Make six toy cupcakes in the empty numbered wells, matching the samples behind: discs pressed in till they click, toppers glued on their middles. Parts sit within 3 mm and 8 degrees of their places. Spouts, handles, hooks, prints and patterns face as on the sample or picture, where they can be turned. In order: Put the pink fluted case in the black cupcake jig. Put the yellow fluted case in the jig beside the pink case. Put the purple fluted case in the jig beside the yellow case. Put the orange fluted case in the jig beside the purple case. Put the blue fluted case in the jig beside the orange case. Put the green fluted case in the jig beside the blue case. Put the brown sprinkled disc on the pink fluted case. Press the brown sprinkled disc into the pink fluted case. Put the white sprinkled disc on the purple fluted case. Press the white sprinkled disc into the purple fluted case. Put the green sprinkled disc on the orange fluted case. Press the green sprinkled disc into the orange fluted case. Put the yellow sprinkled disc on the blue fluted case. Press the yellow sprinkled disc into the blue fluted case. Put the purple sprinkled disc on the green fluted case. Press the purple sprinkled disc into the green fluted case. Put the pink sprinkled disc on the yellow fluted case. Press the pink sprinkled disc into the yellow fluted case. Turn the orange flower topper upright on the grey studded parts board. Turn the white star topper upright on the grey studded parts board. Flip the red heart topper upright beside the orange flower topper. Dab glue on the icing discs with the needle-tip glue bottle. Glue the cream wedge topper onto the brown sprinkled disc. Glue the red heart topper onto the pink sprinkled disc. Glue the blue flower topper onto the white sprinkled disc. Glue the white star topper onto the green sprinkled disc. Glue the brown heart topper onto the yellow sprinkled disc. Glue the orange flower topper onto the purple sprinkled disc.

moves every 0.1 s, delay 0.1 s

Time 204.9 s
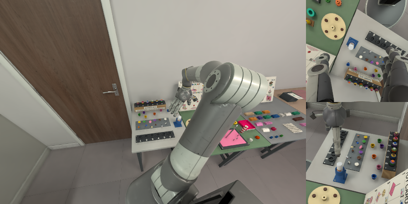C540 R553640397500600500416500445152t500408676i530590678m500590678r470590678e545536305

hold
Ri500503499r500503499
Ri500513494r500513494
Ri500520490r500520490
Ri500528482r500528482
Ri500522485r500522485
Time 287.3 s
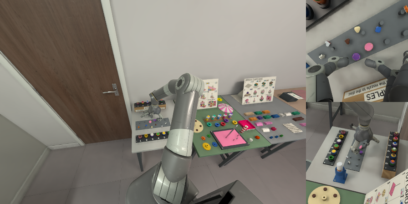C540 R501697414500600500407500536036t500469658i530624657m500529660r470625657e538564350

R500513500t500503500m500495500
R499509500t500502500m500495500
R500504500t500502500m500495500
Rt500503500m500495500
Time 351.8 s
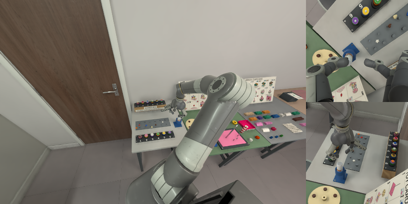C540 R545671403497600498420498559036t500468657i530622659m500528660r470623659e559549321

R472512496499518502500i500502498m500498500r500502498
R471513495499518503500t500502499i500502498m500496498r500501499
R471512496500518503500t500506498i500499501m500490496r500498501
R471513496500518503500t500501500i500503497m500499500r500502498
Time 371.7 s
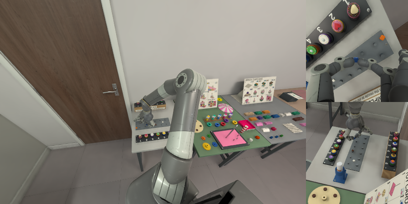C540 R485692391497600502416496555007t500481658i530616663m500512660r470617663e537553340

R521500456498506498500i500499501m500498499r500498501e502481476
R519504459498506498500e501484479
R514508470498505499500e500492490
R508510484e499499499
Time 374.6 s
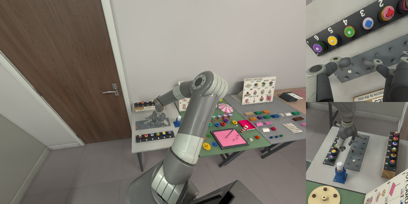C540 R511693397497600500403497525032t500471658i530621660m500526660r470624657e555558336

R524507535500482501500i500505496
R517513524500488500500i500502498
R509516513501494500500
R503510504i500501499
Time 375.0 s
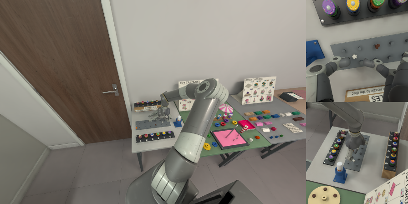C540 R520697410496600499400496503032t500471658i530624658m500526660r470624657e560568342

hold
R500500499
hold
R499501500t500504500i500501499m500496500
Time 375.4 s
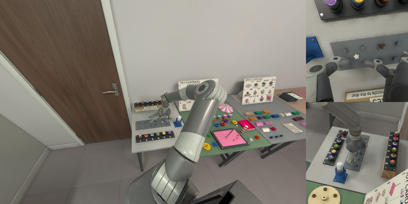C540 R521699410496600500400496502032t500471658i530624658m500526660r470624657e560568342

R499506500500499500500t500505500i500501499m500495500
R500512500t500505500m500495500
R500512500t500504500m500495500
R500508500t500503500m500495500
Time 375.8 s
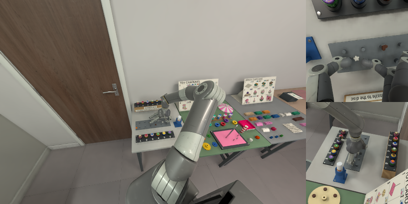C540 R521703410496600500400496501022t500476658i530623659m500521660r470624657e560570344

R499504500t500503500m500495500
Rt500503500m500495500
Rt500504500m500495500
Rt500504500m500495500
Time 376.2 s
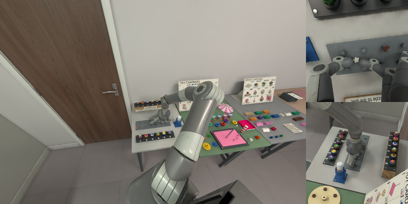C540 R521704411496600500400496501013t500479659i530623659m500515660r470624657e560571344

Rt500505499m500495500
Rt500505499m500495500
Rt500501499i500501499m500498499
Ri500499500m500498498r500498502
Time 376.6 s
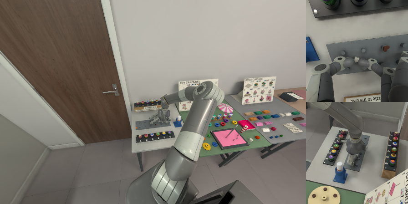C540 R521704411496600500400496501009t500481659i530622659m500513661r470624657e560571344

R500500500i500498501r500497503
R500493499i500499501r500496503
R499484497e502491492
R496475489500499500500i500503498r500498502e501483485
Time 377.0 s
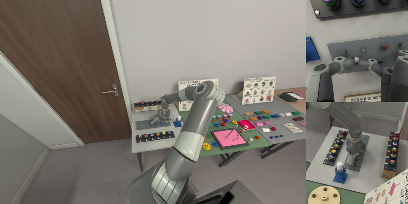C540 R520701410496600500400496501009t500481658i530618663m500513660r470620661e560569343

R492471478500497499500r500496503e497475479
R488479466500495499500
R485490458500495499500r500498502
R484498456499495498500i500499500r500499501
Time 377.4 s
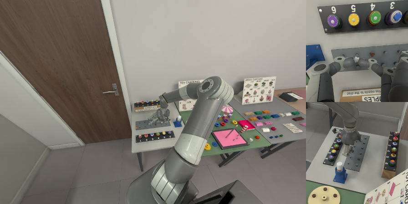C540 R516692396497600501400497495009t500481658i530620662m500513660r470617664e558558333

R483500455499494498500
R484502456499494499500i500498501r500501499
R486504459499495499500i500497502e492488490
R490507472500496499500
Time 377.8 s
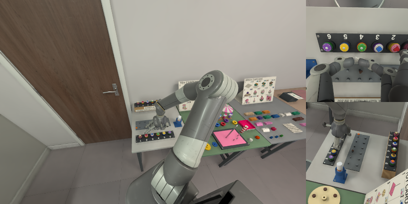C540 R508693375500600500401500486009t500481658i530617663m500513660r470615665e553550328

R494509485
R498507494
hold
R500500500
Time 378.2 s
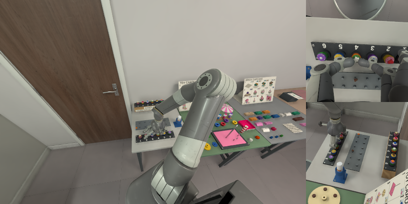C540 R508695373500600500401500485009t500481658i530615664m500513660r470616665e551550328

hold
hold
R500502502
R499504504499499501500
R499504503
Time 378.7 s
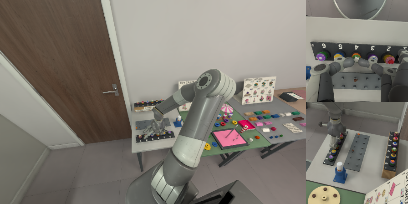C540 R507696374500600500401500484009t500481658i530615664m500513660r470616665e552551329

R500503501500500500500
R500501500
hold
hold
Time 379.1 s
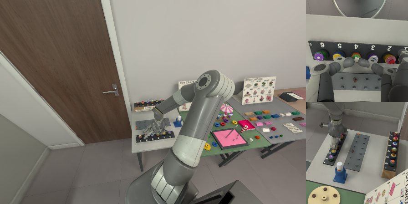C540 R507697374500600500401500484009t500481658i530615664m500513660r470616665e552551330

Rt500500499m500499500r500502498
R500501500t500500501m500499500r500501500
R500500500t500498500m500502500
R500498500t500497500m500503500r500501499
R499493504t500495500i500501500m500506500
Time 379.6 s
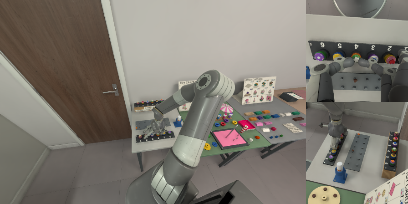C540 R507697374500600500401500484011t500479658i530615664m500514660r470615665e552551330

R498489512500498500500t500492500i500505497m500511500r500505496
R496492527500495500500t500494500i500506495r500507495
R493496541500493500500i500506495r500507494
R491500548500492500500i500504496r500505496
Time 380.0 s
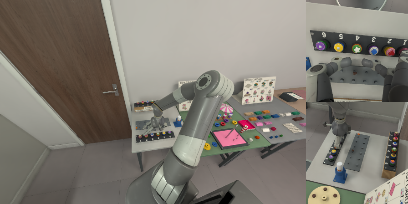C540 R505693385500600500403500478028t500473658i530619662m500524660r470622660e552554333

R491503545500492500500e500525527
R494508532500494500500i500505496r500504496
R497511518501497500500i500503497r500503497
R499507507501499500500i500504496r500503497
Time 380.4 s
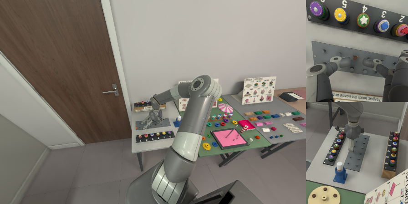C540 R503696400500600499405499469030t500472658i530623659m500525660r470622660e552563343

Ri500502498r500504496
hold
hold
R501506500501500499500t500505500m500496500r500503497
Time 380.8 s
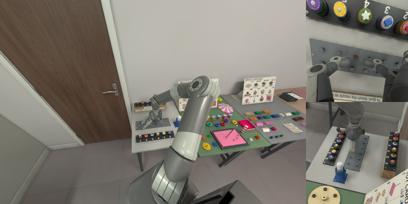C540 R502697400499600499405499469030t500472658i530625657m500525660r470622660e552564343

R501512500m500495500
R500512500t500505500m500495500
R500508500t500504500m500495500
Rm500495500
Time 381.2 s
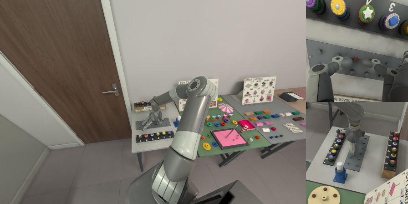C540 R503701400500600500405500469019t500477658i530625657m500520660r470621660e551566345

Rt500503500m500495500
R500500500t500504499m500495500
Rt500504499m500495500
Rt500504499m500495500
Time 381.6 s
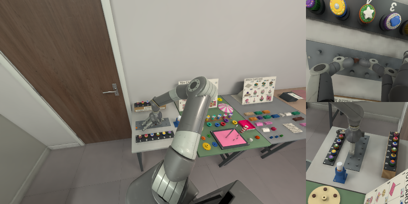C540 R503702400500600500405500469010t500481658i530625657m500514660r470621660e551566346

Rt500504500m500495500
Rt500504500m500498500
Rt500500499i500498502m500498498r500503498
R500499500500501500500i500495505r500501499
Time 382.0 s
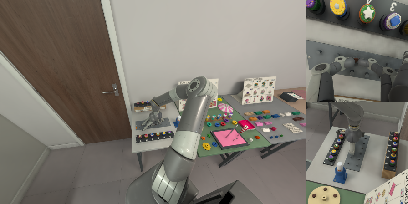C540 R503701400500600500405500469007t500482659i530625657m500512661r470621660e551566346

R500491499i500494505r500499500
R501483497500503500500i500496503r500497502
R506480492500509500500t500502499r500495504
R509481486500514500500
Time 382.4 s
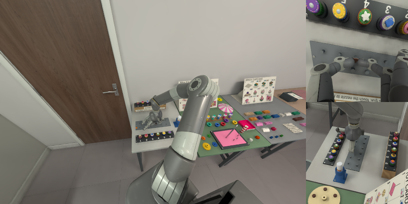C540 R504696398500600500403500476007t500481658i530615665m500512660r470619661e551561341

R511487484500517500500e504484482
R511493483500518500500e504488484
R512497483500518500500
R512499483500518500500
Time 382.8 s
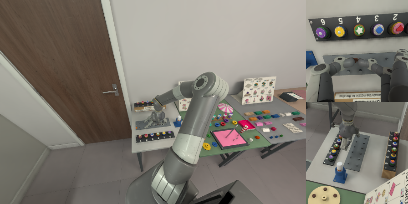C540 R509692391500600501400500502007t500481658i530614666m500512660r470616664e552554333

R511500483499518500500
R511500483499518500500
R511500483500518500500
R512501483500518500500
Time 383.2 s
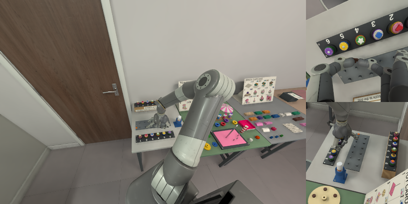C540 R514692384500600500405500530007t500481658i530614666m500512660r470616664e551550328

R512502483500518500500
R511504484500517500500
R508507487500514500500
R506509491500509500500
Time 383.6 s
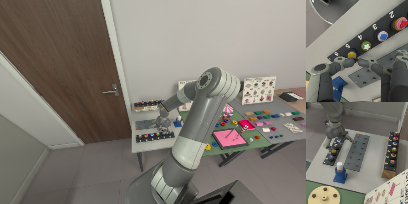C540 R519694377500600501416500555007t500481658i530614666m500512660r470616664e550546324

R503506495499504500500e504503502
hold
R500500500500500500500
hold
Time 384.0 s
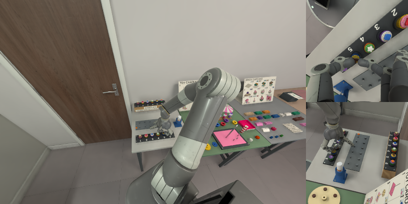C540 R519695376500600500418500557007t500481658i530614666m500512660r470616664e551547325

hold
R502502502
R503504504
R501504503
hold
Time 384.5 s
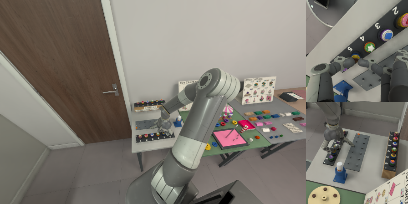C540 R520696377500600500417500557007t500481658i530614666m500512660r470616664e551548326

R500501499
hold
hold
Ri500504497m500498500r500499501
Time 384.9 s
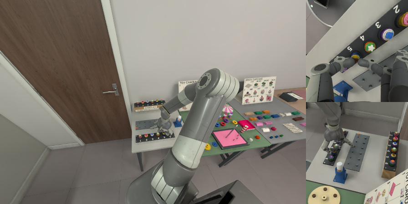C540 R520697377500600500417500556007t500482658i530614666m500512660r470616664e551548326

R500501500t500501500i500502499m500499500r500499500
R500500500t500499500i500501500m500501500r500500499
R499498500t500497500i500499501m500502500r500501499
R494493502t500496500m500504500
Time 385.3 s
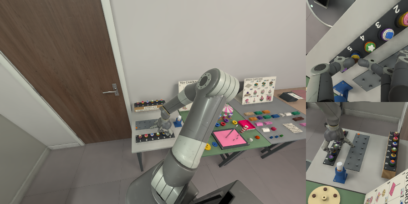C540 R520696377500600500417500556008t500481658i530616665m500513660r470616664e551548326

R487489504500502500500t500490500i500504497m500512500r500504497
R471491508500504500500t500493500i500507494r500505496
R456496512500506500500i500507494m500509500r500506495
R448499515500507500500r500505496
